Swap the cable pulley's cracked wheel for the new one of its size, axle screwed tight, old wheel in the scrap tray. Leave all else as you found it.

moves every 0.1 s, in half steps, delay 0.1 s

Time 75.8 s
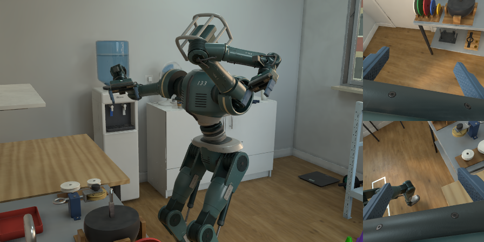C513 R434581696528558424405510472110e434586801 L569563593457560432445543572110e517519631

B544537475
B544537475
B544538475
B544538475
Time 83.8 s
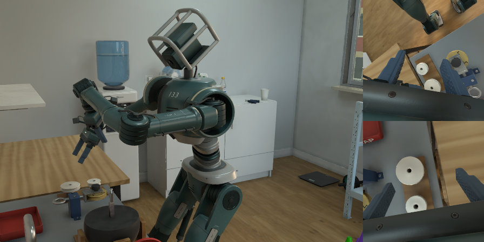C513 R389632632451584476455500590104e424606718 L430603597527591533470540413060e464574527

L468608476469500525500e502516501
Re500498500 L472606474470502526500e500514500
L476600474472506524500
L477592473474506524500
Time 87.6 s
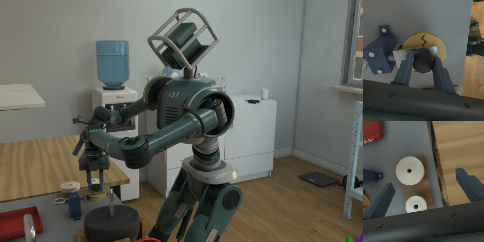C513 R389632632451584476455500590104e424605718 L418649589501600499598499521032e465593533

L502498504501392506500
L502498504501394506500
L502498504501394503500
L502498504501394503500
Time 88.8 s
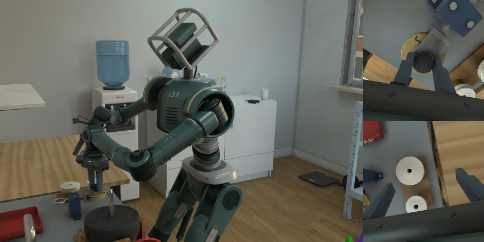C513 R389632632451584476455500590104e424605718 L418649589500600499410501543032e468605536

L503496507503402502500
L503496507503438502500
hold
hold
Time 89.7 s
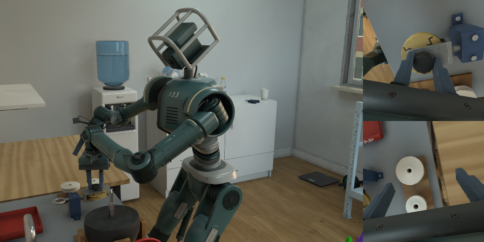C513 R389632632451584476455500590104e424605718 L418649589501600499400501497032e469607538

L502498504502548501510
L501498506502594501508
L501498503500610500500
L500500500501612498500
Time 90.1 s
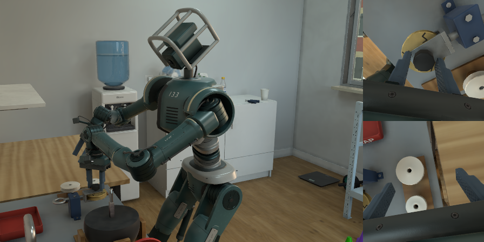C513 R389632632451584476455500590104e424605718 L418649590500600500408500540040e469605536

L500500500499612497500
L500500500498612499500
L500500500500612500500
L500500500501612498500
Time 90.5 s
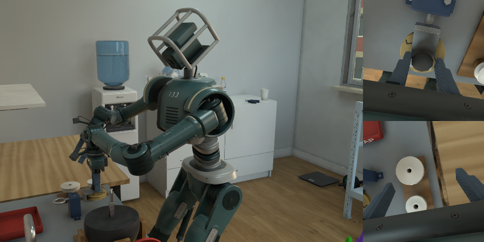C513 R389632632451584476455500590104e424605718 L419649590500600500479500598040e467598533

L501500498499612497500
L500500500498610499500
L498500499498612499500e497488498
L500500500499612497500
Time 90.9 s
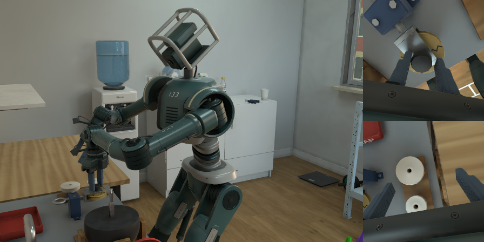C513 R389632632451584476455500590104e424605718 L419649590500600500550500587040e466594532

L500500500499612497500
L500500500498612499500
L500500500499610497500
L499500497499612497500
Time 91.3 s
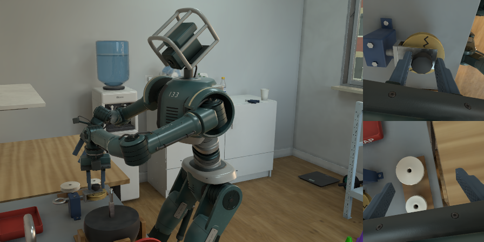C513 R389632632451584476455500590104e424605718 L419649590500600499599500511040e464590532

L500500500501612498500
L500500500501612498500
L500500500499610497500
L499500497498612499500
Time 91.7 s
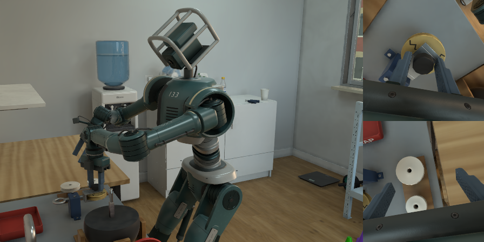C513 R389632632451584476455500590104e424605718 L419649590500600500581500441040e464587531

L500500500498612499500
L500500500499612497500
L500498500499612497500
L500500500499612497500
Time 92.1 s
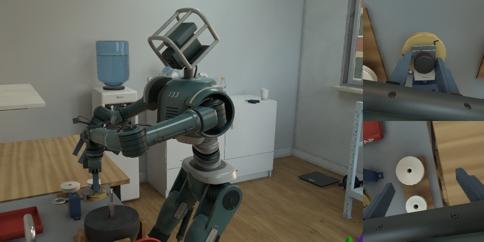C513 R389632632451584476455500590104e424605718 L418649590500600500501500400040e463583531

L500500500498612499500
L500500500498596499480
L500500500500518500500
L501500503502436501500
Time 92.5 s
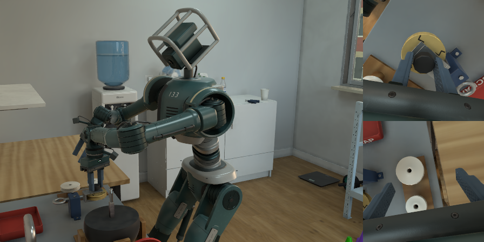C513 R389632632451584476455500590104e424605718 L418649589500600499444499417033e463581531

L501500503502396501500
L501500503503388502500e507522497
L501500503502386504500
L501500503502386504500
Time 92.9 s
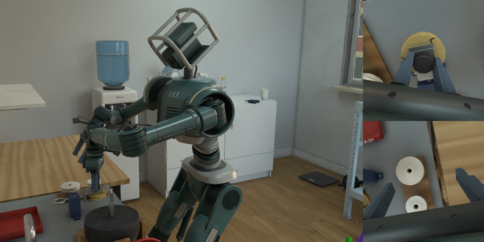C513 R389632632451584476455500590104e424605718 L418649589500600499514499401032e463584531

L501500503503388502500
L501500503503388502500
L501500503502388504500
L501498503502386504500
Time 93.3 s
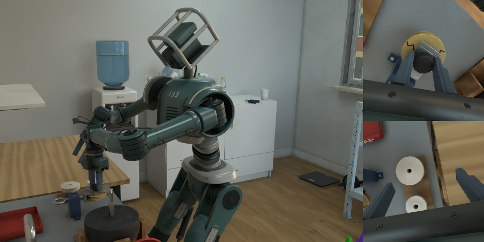C513 R389632632451584476455500590104e424605718 L418649590501600499583499445032e464587532

L501498503504388505500
L502498501504390505500
L502500501502388504500
L503500502501388503500
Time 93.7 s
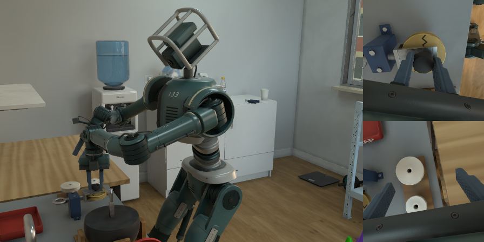C513 R389632632451584476455500590104e424605718 L418649590501600500597499525032e465590532

L503500502499388504500
L503498502499388504500
L503500502501388503500
L502500504501388503500
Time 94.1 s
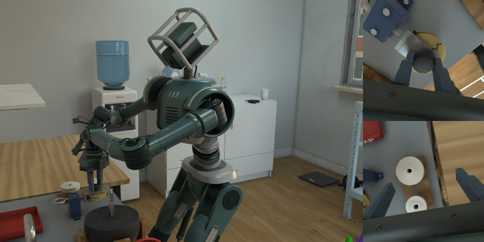C513 R389632632451584476455500590104e424605718 L418649589500600500546500589032e466594532

L504498505501388503500
L504498505502388501500
L504498505502388501500
L504498505502388501500
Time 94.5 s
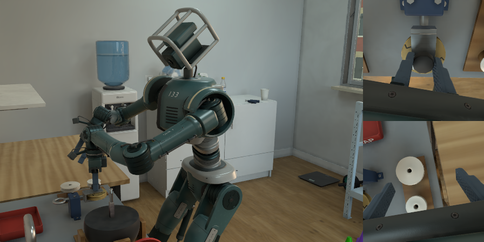C513 R389632632451584476455500590104e424605718 L418649589500600499455500589032e467599534

L503498507502388501500
L503498507503388502500
L503498507503388502500
L503498507503396502500
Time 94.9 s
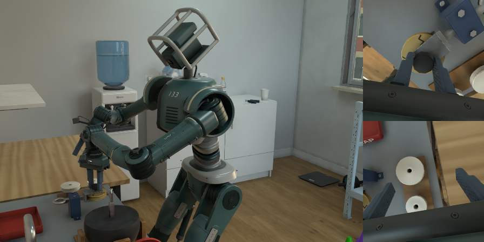C513 R389632632451584476455500590104e424605718 L418649589501600499403501526032e468604536

L502498508503436502500
L502498508502476504500
hold
L502498508503502502500
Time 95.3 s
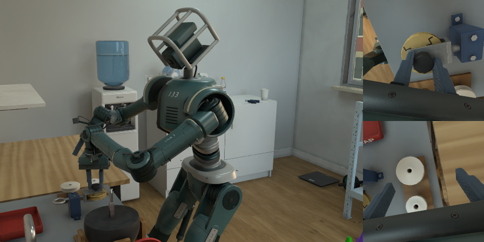C513 R389632632451584476455500590104e424605718 L418649589501600499400501496032e469606537

hold
hold
L500500500500500500500
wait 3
L501500506502550501510
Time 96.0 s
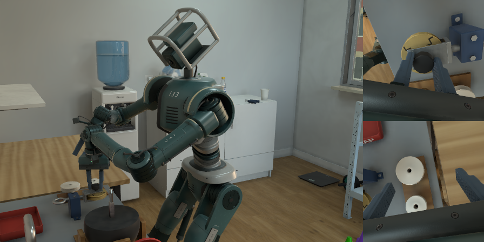C513 R389632632451584476455500590104e424605718 L418649589501600499400501496032e469606537

L502498508502596501508
L502500504501612498500
L500500500499612497500
L498500499499612497500
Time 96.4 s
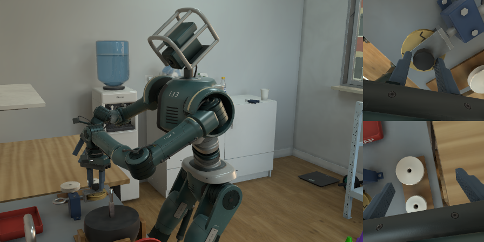C513 R389632632451584476455500590104e424605718 L419648590500600500419500558040e467601535

L498500499500612500500
L501500498500612500500
L501500498499612497500
L500500500499612497500
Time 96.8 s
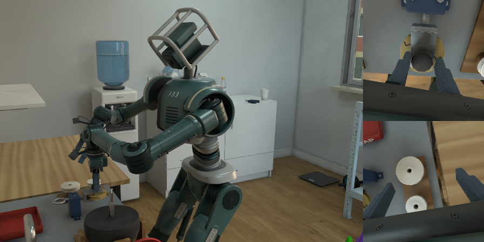C513 R389632632451584476455500590104e424605718 L419648590500600500479500598040e467597533

L500500500498612499500
L500500500498612499500
L498500499499610497500e497488498
L500500500499612497500
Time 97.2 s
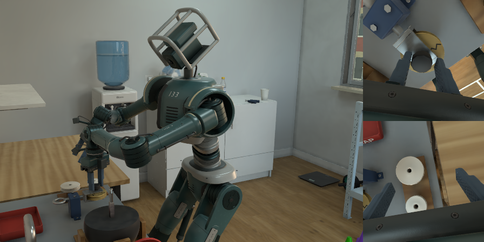C513 R389632632451584476455500590104e424605718 L419648590500600499559501581040e465592532

L500500500501612498500
L501500498501612498500
L500500500499612497500
L500500500498612499500
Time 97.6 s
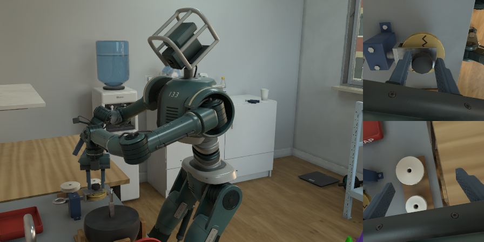C513 R389632632451584476455500590104e424605718 L419648590500600500599500511040e465589531

L500500500498612499500
L501500498498610499500
L500500500499612497500
L500500500499612497500
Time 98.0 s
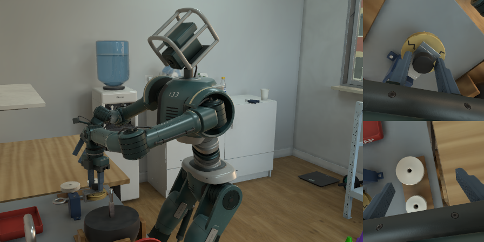C513 R389632632451584476455500590104e424605718 L419648590500600500575500434040e464585531

L500500500499612497500
L500500500499612497500
L500500500499612497500
L500500500498612499500
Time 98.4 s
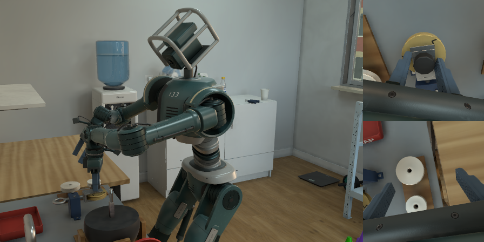C513 R389632632451584476455500590104e424605718 L419648590500600500501500400040e463583531

L500500500498596499480
L500500500500518500500
L500500500502436501500
L502500504502396501500
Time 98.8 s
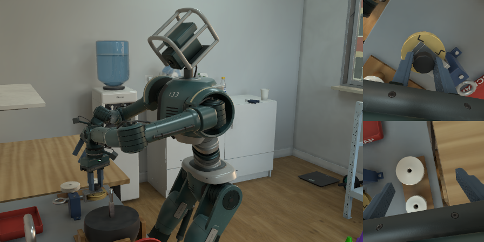C513 R389632632451584476455500590104e424605718 L418648589500600499455499411032e463581531

L501500503502388501500
L501500503503386502500e507522497
L501498503503386502500
L501498503502386504500
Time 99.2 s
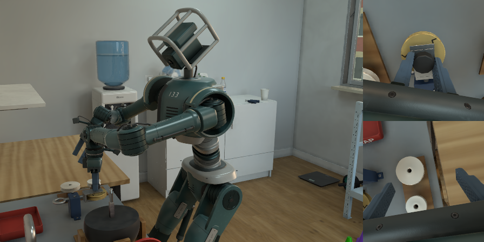C513 R389632632451584476455500590104e424605718 L418648589500600499534499406032e463585532

L501498503502386504500
L501498503502386504500
L501498503502386504500
L501498503504388505500
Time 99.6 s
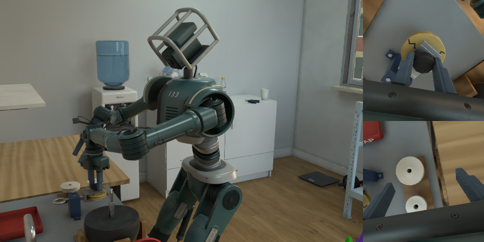C513 R389632632451584476455500590104e424605718 L418648589501600499589499454032e464587532

L502498504504388505500
L502498504501388506500
L502498504499388504500
L502498504501388503500
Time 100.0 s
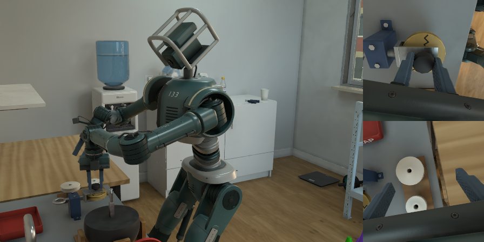C513 R389632632451584476455500590104e424605718 L418648589501600500594499535032e465590532

L502498504501388503500
L502498504501388503500
L502498504501388503500
L504498505501388503500
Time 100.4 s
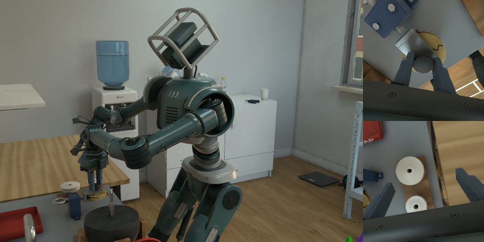C513 R389632632451584476455500590104e424605718 L418648589501600500537500593032e466594532

L504498505501388503500
L504498505501388503500
L503498507502388501500
L503498507502386501500
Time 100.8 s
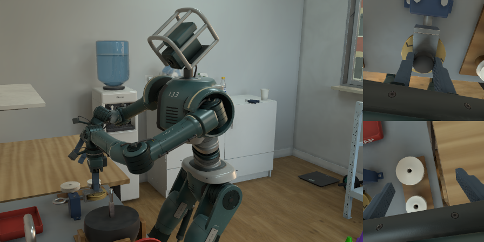C513 R389632632451584476455500590104e424605718 L418648589499600499456500590032e467598533

L503498507503386502500
L503498507503388502500
L503498507503396502500
L502498508503434502500
